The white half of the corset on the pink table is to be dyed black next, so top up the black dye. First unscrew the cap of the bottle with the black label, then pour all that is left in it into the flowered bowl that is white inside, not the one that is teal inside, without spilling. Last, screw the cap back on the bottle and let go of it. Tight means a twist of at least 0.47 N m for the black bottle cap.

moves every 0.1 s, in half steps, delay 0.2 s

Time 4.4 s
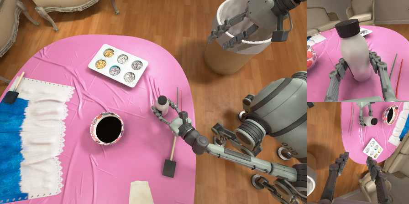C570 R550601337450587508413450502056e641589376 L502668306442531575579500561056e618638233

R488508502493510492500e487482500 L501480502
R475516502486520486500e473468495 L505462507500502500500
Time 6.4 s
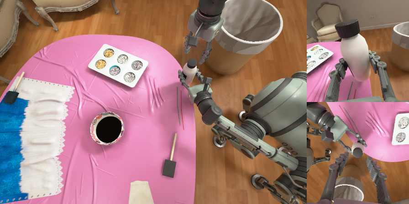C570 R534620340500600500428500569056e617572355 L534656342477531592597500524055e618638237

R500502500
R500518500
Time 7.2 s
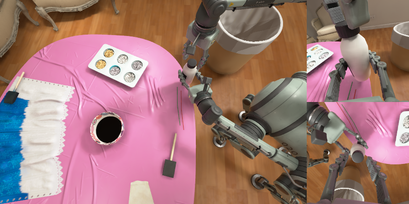C570 R534630340500600500428500569053e618576354 L534656342477531592597500525055e618638237

R500504500
hold
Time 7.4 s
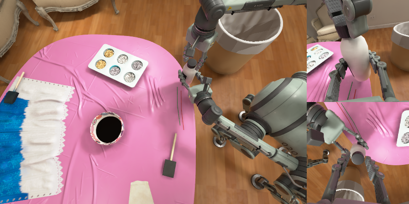C570 R534633340500600500428500569048e618577354 L534656342477531592597500525055e618638237

R500500500500500500476
hold
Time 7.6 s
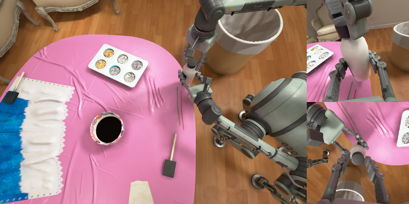C570 R534633340500600500428500569048e618578354 L534656342477531592597500525055e618638237

hold
hold
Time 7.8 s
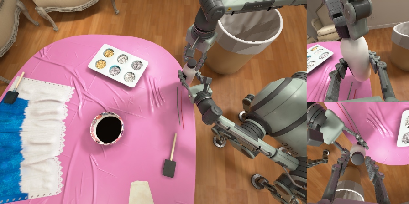C570 R534633340500600500428500569048e618578354 L534656342477531592597500525055e618638237

hold
hold
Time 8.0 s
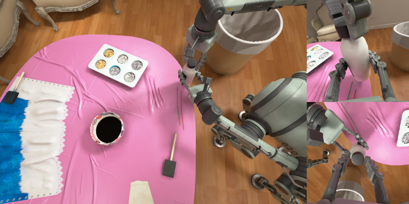C570 R534633340500600500428500569043e618578354 L534656342477531592597500525055e618638237

hold
hold
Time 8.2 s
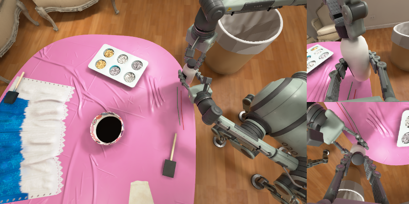C570 R534633340500600500428500569036e618578354 L534656342477531592597500525055e618638237

hold
hold
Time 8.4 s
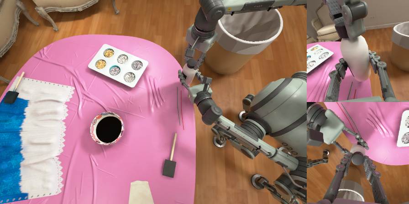C570 R534633340500600500428500569035e618578354 L534656342477531592597500525055e618638237

R500500500500486500500
R500500500500470500500
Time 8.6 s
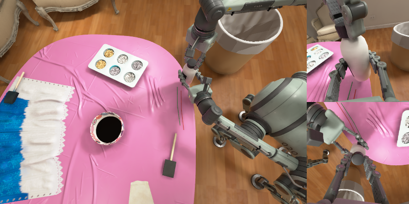C570 R534633340500600500428500569035e618578354 L534656342477531592597500525055e618638237

R502500499500452500500 L503500501500504500500
R500498500500434500500 L500498500500510500500
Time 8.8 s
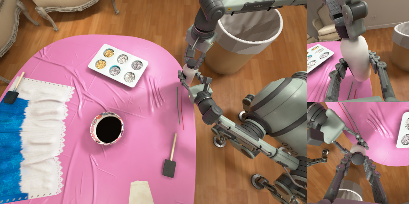C570 R534633340500600500422500563035e618577354 L534656342474531591596500527055e620638238

R500498500500414500500
R500498500500402500500
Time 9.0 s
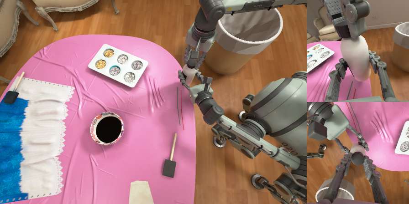C570 R534633340500600500414500550035e618577355 L534657342475531592596500527055e620638238

R500500500500398500500 L500500500
R500500500500398500500
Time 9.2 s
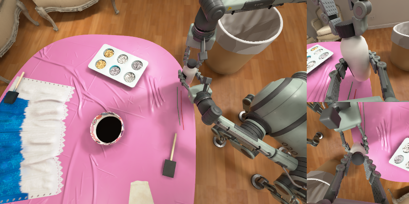C570 R534633340500600500400500509035e618575356 L534656342478531592597500523055e617639237

R500498500500398500500 L500500500500498500500
R500498500500400500500
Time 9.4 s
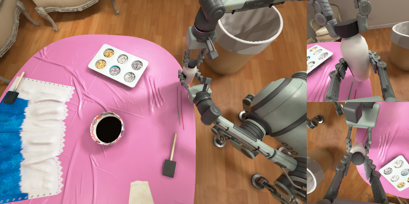C570 R534633340500600500402500480035e618575356 L534657342478531592597500523055e617639237

R502500499500400500500 L500500500
R500500500500398500500
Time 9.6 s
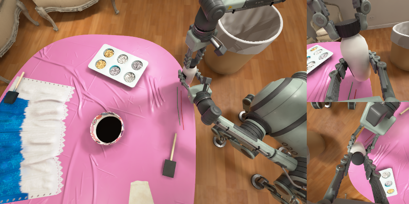C570 R534633340500600500416500445035e618573356 L534656342477531592597500524055e618639237

R500498500500398500500
R500498500500400500500
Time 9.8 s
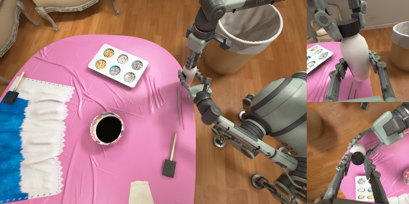C570 R534633340500600500443500418035e618572357 L534656342477531592597500524055e618638237

R500500500500400500500
R500500500500398500500
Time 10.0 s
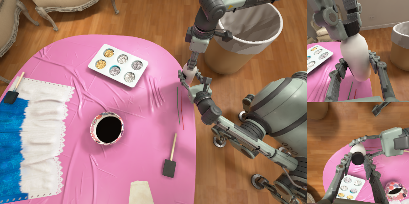C570 R534632340500600500478500403035e618571357 L534656342477531592597500524055e618638237

R500498500500398500500
R500498500500400500500e498496501
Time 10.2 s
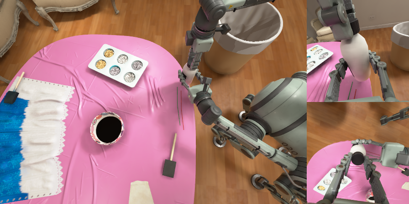C570 R534633340500600500516500401035e618570358 L534657342477531592597500524055e618638237

R500500500500400500500
R500500500500398500500
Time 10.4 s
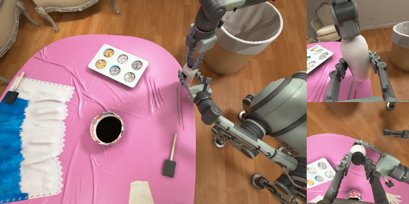C570 R534632340500600500552500414035e618569358 L534656342477531592597500524055e618638237

R500498500500398500500
R500498500500400500500
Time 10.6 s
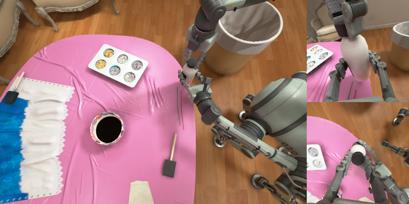C570 R534632340500600500580500440035e618569358 L534656342477531592597500524055e618639237

R500498500500400500500
R500498500500398500500
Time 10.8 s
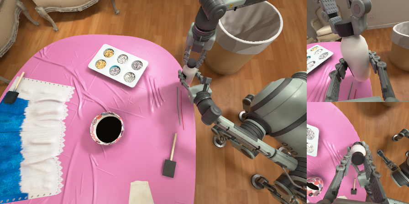C570 R534632340500600500597500474035e618568358 L534656342477531592597500524055e618639237

R500498500500398500500
R500498500500400500500
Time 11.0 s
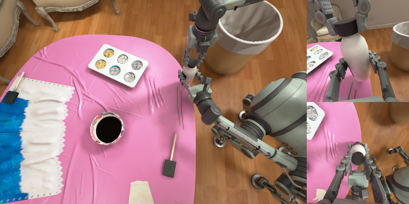C570 R534632340500600500599500512035e617567359 L534656342477531592597500524055e618639237

R500498500500398500500e497498499
R500496500500402500500
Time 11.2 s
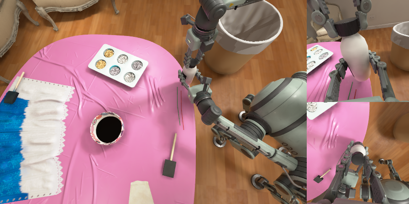C570 R534632340500600500588500548035e617566359 L534656342477531592597500524055e618639237

R500498500500418500500
R501498502502440499500 L500500500500498500500
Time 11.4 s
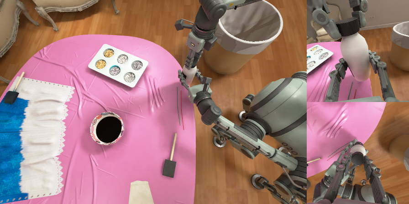C570 R534632340500600500564500577035e617566359 L534656342477531592597500524055e618639237

R500496500502466499500
R500492500
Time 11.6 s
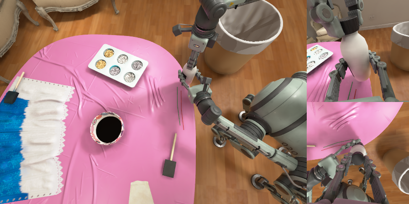C570 R534632340500600500540500592035e617565359 L534657342477531592597500524055e618638237

hold
hold
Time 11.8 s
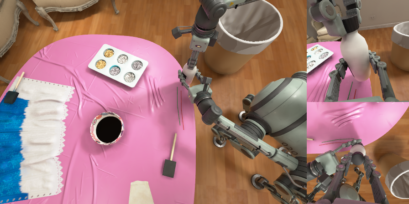C570 R534631340500600501531499595035e617565359 L534657342477531592597500525055e618638237

hold
R500484500
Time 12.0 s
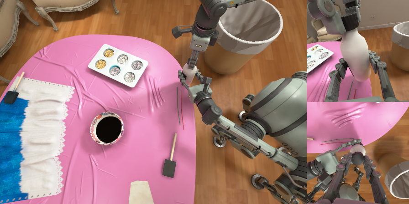C570 R534631340500600501531499595035e617564359 L534657342477531592597500525055e618638237

R500468500 L497498497
R503464501499500504500 L477496483
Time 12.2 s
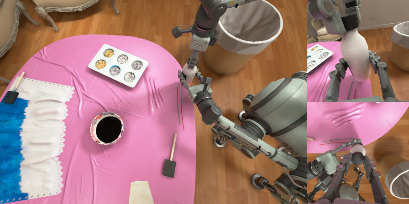C570 R534629340500600500531500595035e617564359 L534657342477531592597500525055e618638237

R504470501501500508500 L454494465
R504482501503500514500 L431490450498496505500
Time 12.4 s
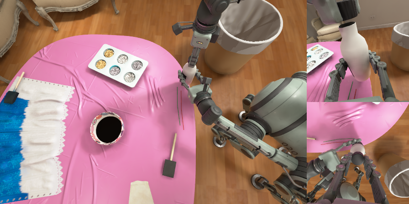C570 R534626340499600500531500595035e617563359 L533656341477531592597500525055e618638237

R504494499502500518500 L418488442493492511500
R506500500503500520500 L412490438488488515500
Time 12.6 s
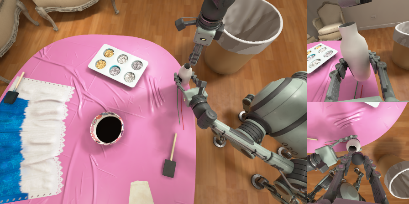C570 R535623340495600501531500595035e619561362 L527656337476531592597500525055e615639236

R506500500502500518500e530512536 L410492436489488517500
R506500498502500516500 L409490435489488517500
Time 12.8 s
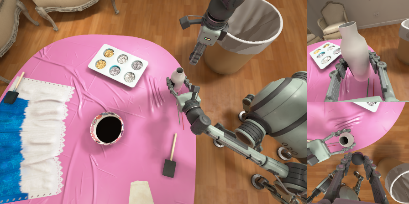C570 R535623340487599502531502595035e622561367 L517654330472533590596506528055e610638233

R504502499500500513500 L409486435488486515500
L412484436488486515500
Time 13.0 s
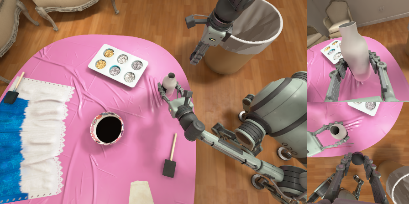C570 R536623340481598504531503595035e625562371 L507654323466535587594513532055e605638231

R502500499 L413482435489488517500
R501500497500500500500 L412480436489488517500
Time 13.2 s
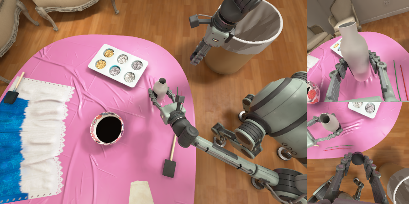C570 R536623340476597504530504595035e628563374 L497652316459536584591520536055e600637229

L412476438488488515500
L414472437488486515500
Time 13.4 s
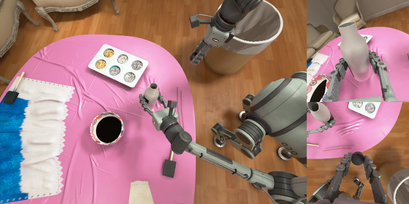C570 R537623340477597503530504595035e628564374 L488650309454537580588527538055e596636227

L414470437491486516500
L415470439491488516500
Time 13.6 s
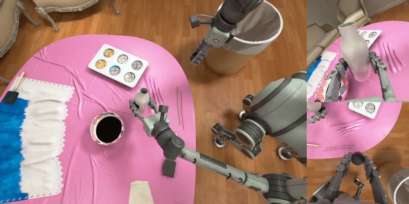C570 R537623339476597504530504595035e628564374 L478647302448538577585534541055e590635226

L414476437488488515500
L413482435488488515500
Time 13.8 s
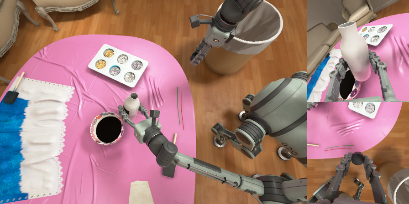C570 R537623339476597504530504595035e628564374 L466643293441537572580542544055e583632224

L413490435488488515500
L411496434489486517500
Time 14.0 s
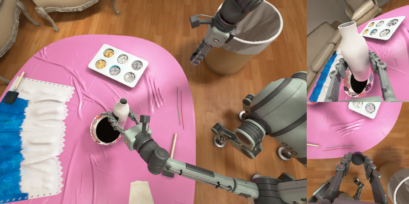C570 R537623339476597504530504595035e628564374 L459642288437537569576546545055e580631224

L411498434489486517500
L412504436488486515500
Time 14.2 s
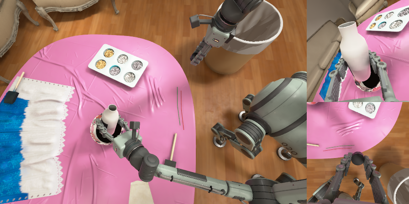C570 R537623339476597504530504595035e628564374 L449641281432536564572553546055e575629223

L417512438488488515500
L430528446489490512500
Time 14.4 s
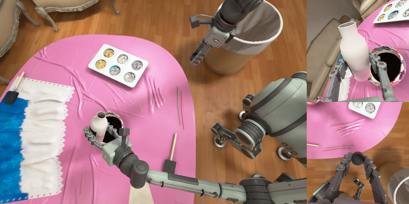C570 R537623339476597504530504595035e628564374 L439641274427534560566559547055e569626224

L446538460493490509500
L471528478496494506500
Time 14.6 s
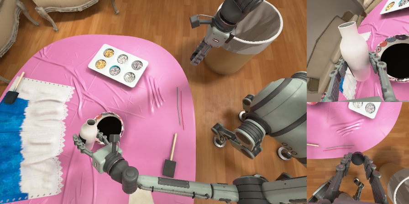C570 R537623339476597504530504595035e628564374 L430642267423532555561564547055e564623225

L492512494
hold
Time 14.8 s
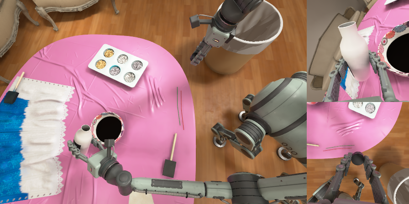C570 R537623339476597504530504595035e628564374 L425647263421531552557567548055e559621228

hold
hold
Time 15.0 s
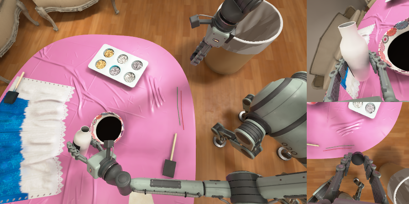C570 R537623339476597504530504595035e628564374 L425647263420531552557567547055e558621229

L502500499
L499498498493502505500
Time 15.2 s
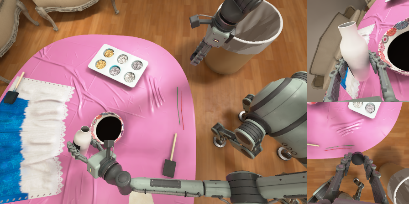C570 R537623339476597504530504595035e628564374 L425647263420531552557567547055e558621229

L492494496481506513500
L488494496474510518500
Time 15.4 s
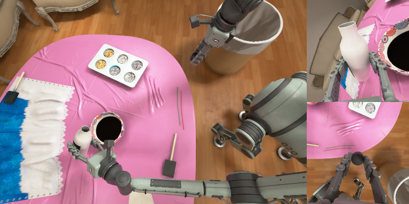C570 R537623339476597504530504595035e628564374 L425647263420531552557568547055e558621228

L489500498472512516500
L491506499470512517500
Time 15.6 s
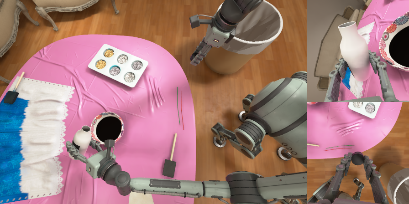C570 R537623339476597504530504595035e628564374 L424647262420531551554575539055e558621228

L492506501471512519500
L492506501471510519500
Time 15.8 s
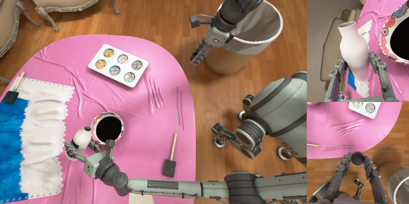C570 R537623339476597504530504595035e628564374 L423647262420531552550582528055e556619228

L492506503471510519500
L493506505472510518500
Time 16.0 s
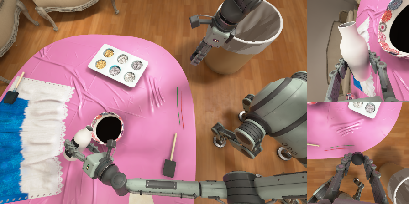C570 R537623339476597504530504595035e628564374 L422648262420531552545588516055e555618229

L493506505476510517500
L495506504479508514500
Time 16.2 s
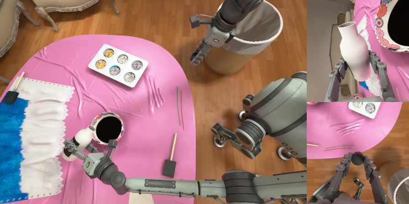C570 R537623339476597504530504595035e628564374 L421649263420531551539592505055e554618229

L498504505481508511500
L498502507482508510500
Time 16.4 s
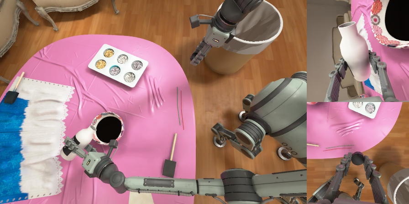C570 R537623339476597504530504595035e628564374 L420649263420531552533594495055e553617230

L498500505484506510500
L499500504486506509500
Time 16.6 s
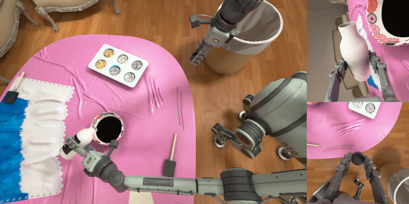C570 R537623339476597504530504595035e628564374 L420650264420531552529595487055e553617231

L499500504486506509500
L499498504484506510500
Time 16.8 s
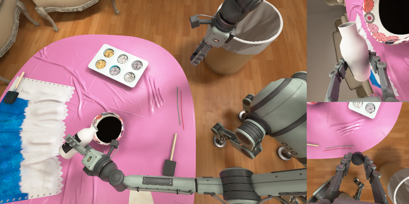C570 R537623339476597504530504595035e628564374 L420650264420531552524595480055e552617231

L500498506484504510500
L500496506486504509500
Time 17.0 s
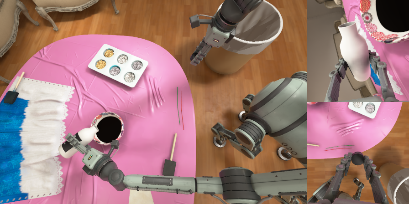C570 R537623339476597504530504595035e628564374 L420650265421531552521595476055e552617231

L501498508486506509500
L501496508486506509500
